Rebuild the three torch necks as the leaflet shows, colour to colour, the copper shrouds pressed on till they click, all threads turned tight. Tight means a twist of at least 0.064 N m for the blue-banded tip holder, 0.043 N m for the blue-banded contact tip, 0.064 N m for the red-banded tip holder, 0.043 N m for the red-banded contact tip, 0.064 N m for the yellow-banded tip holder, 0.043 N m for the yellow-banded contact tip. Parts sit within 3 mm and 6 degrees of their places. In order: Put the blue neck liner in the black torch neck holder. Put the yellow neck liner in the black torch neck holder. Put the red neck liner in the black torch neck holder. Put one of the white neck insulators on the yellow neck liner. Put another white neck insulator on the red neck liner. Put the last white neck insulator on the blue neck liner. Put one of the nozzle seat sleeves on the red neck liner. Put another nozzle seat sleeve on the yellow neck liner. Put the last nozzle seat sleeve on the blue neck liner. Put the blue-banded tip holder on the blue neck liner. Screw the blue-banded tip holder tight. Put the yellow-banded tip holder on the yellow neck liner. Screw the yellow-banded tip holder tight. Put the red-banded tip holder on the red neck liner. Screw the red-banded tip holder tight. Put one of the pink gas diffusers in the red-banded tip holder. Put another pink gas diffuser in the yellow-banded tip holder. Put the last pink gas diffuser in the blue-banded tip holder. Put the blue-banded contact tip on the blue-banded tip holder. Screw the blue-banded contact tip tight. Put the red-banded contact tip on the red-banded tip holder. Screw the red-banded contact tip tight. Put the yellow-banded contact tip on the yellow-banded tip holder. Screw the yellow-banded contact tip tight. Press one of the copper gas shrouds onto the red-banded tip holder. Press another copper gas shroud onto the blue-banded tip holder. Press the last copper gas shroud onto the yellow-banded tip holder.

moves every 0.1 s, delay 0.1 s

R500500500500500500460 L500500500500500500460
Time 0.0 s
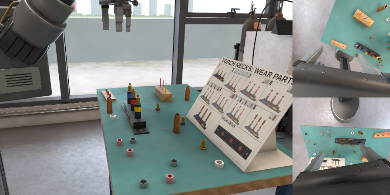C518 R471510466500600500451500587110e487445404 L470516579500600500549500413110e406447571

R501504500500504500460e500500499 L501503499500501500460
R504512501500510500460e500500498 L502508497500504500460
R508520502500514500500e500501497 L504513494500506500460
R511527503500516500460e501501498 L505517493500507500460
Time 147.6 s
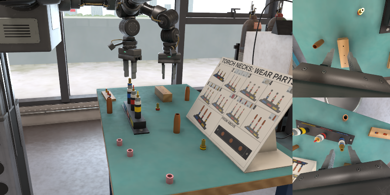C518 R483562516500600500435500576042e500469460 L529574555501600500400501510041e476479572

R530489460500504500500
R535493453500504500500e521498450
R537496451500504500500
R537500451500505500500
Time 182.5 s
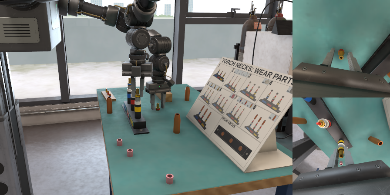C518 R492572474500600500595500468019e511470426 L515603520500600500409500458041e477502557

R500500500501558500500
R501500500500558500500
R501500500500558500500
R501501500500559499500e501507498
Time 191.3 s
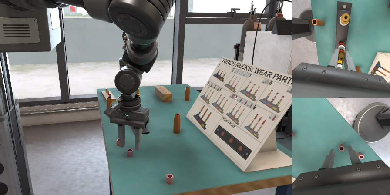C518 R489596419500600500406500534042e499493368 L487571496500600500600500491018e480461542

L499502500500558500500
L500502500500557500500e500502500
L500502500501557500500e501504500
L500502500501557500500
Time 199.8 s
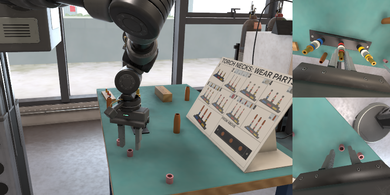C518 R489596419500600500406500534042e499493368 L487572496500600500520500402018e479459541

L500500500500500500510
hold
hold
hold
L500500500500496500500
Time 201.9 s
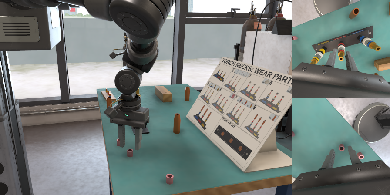C518 R489596419500600500406500534042e499493368 L487572496500600500509500600028e481478551

L500499500500440500500
Re500501500 L499500500500440500500e500498498
L500500500500439500500
L500500500500440500500e500499499
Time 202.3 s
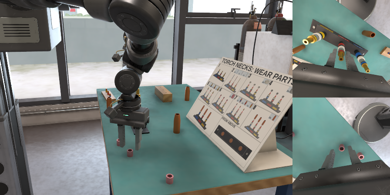C518 R489596419500600500406500534042e499493368 L487572496500600500433500575028e481477551

L500500500500439500500e500498498
L500500501500440500500
L500499500500440500500e500498499
Re500501500 L499500500500440500500e500498499
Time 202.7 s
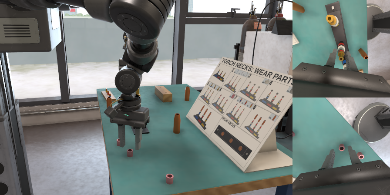C518 R489596419500600500406500534042e499493368 L487572496500600500400500502028e481478551

L500499500500440500500
Re500501500 L500500500499439500500e500498500
L500500500499439500500
L500500501500443500500e500502501
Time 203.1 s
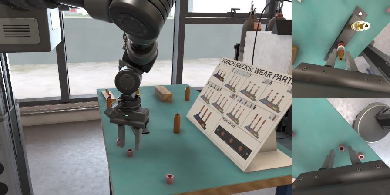C518 R489596419500600500406500534042e499494368 L487572496500600500431500428028e481477551

L499500500500463500500
L500500500500484500500
hold
hold
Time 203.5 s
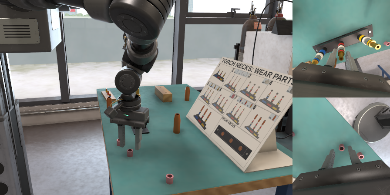C518 R489596419500600500406500534042e499494368 L487572496500600500468500405028e481478551

hold
L499500500500500500484
hold
hold
L500500500
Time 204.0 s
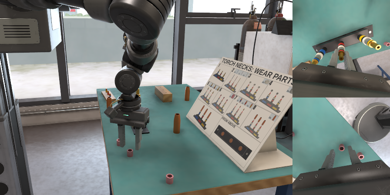C518 R489596419500600500406500534042e499494368 L487572496500600500468500405018e481478551

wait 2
L500500500500512500500
L500500500500534500500
L500500500500552500500e500489496
L500500500500559500500
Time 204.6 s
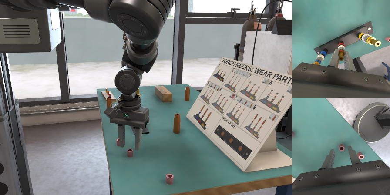C518 R489596419500600500406500534042e499494368 L487572496500600500442500418018e481476550

L500500500500560500500
L500500500500560500500e500485494
L500500500500561500500
L500500500501560500500
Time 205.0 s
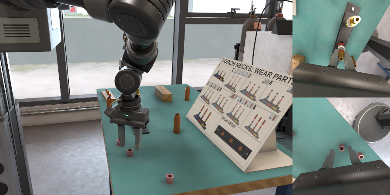C518 R489596419500600500406500534042e499493368 L487572496500600500401500486018e481471548

L500500500501560500500
L499500500500561500500e498485490
L499500500500561500500
L499500500500560500500
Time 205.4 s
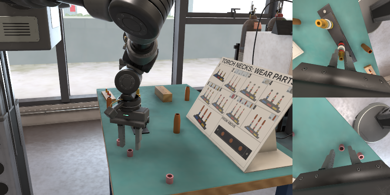C518 R489596419500600500406500534042e499494368 L487572496500600500423500563018e480465545

L499500500500560500500
L499500500500560500500
L499500500500561500500e499494496
L499500500500561500500
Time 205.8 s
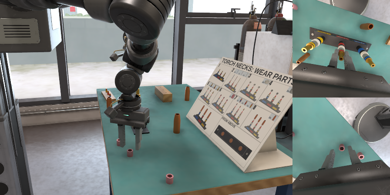C518 R489596419500600500406500534042e499494368 L488572496500600500493500600018e480462543

L499500500500561500500e500500499
L499500500500560500500e501502501
L499500500500560500500e501505503
L499500500500560500500
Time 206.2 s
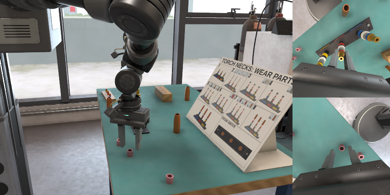C518 R489596419500600500406500534042e499493368 L487572496500600500569500573018e480462542

L499500501500560500500e500500500
L499500501500561500500e500501500
L499500501500560500500
L499500501500560500500e500501500
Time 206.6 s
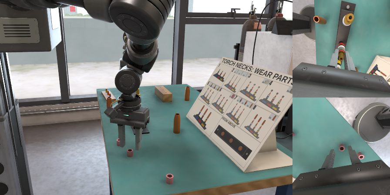C518 R489596419500600500406500534042e499494368 L487572496500600500600500499018e480461542

L500500501500560500500
L500500501500560500500e501504503
L500500501500560500500
L500500501500560500500
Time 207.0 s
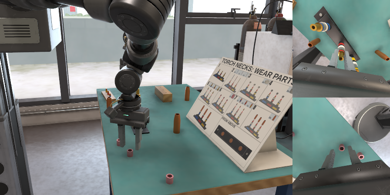C518 R489596419500600500406500534042e499493368 L487572496500600500568500426018e480462542

L500500500500548500500
L500500500500527499500
hold
L500500500500501500500
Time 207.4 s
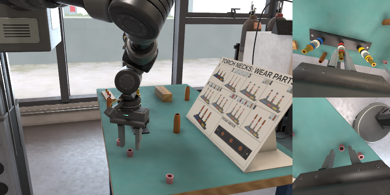C518 R489596419500600500406500534042e499494368 L487572496500600500520500402018e479459540

hold
hold
L500500500500500500510
hold
hold
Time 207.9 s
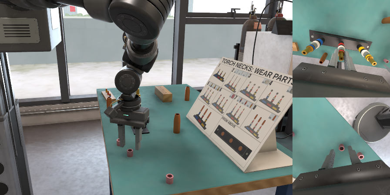C518 R489596419500600500406500534042e499494368 L487572496500600500520500402029e479459540

hold
L500500501500496500500
L500500501500477500500
L500500500500456500500
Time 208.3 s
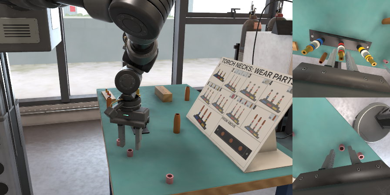C518 R489596419500600500406500534042e499493368 L487572496500600500531500405028e480460541

L500500500500444500500
L500500500500440500500
L500500500500440500500
L500500500500441500500
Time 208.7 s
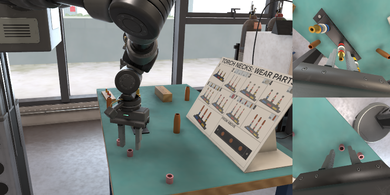C518 R489596419500600500406500534042e499493368 L487572496500600500589500454028e480466545

L499500500500440500500
L499500500500440499500
L500500500500440499500
L500500500500441500500
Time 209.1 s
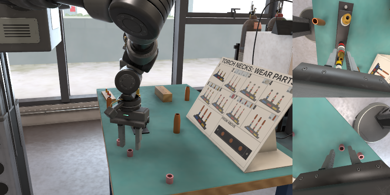C518 R489596419500600500406500534042e499493368 L487572496500600500594500533028e481471548

L500500500500440500500e500510504
L500500500500440500500
L500500500500440500500
L500499499500440500500
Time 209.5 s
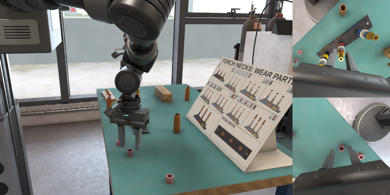C518 R489596419500600500406500534042e499494368 L487572496500600500541500591028e481476550

L499500500500440500500e500505501
Re500499501 L500500500500440500500e500499499
L500500500500441500500
L499501500500441500500e500500500
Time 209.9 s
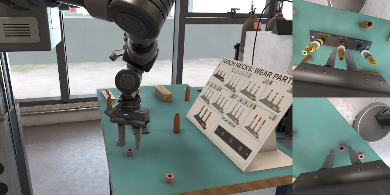C518 R489596419500600500406500534042e499494368 L487572496500600500461500592028e481478551

L500499500500440500500e500497499
L500500500500440500500
L500500500500440500500e500500500
L499501501500440500500e500500500
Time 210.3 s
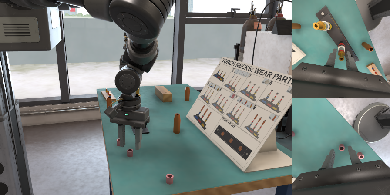C518 R489596419500600500406500534042e499493368 L487572496500600500406500535028e481478551

Re500500499 L500499501500441500500e500499500
Re500499499 L500499500500440500500e500498499
L500500500500441500500
L499500500500444500500e500501500
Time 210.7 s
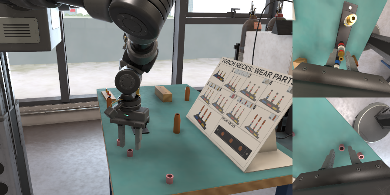C518 R489596419500600500406500534042e499493368 L487572496500600500410500456028e481478551

L499500500500462500500
L500500500500484500500
L500500500
hold
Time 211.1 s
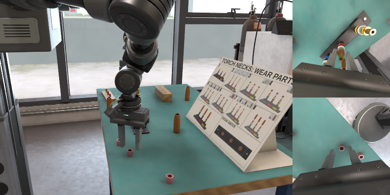C518 R489596419500600500406500534042e499493368 L487572496500600500430500429028e481478551

hold
L500500500500500500484
hold
hold
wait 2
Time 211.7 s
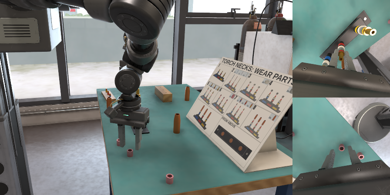C518 R489596419500600500406500534042e499493368 L487572496500600500430500429018e481478551

hold
R500503500 L499500500500513500500e501494500
R499508501 L499500500500534500500
R499512501 L499500500500552500500
R499514500 L500500500500558500500e500486496
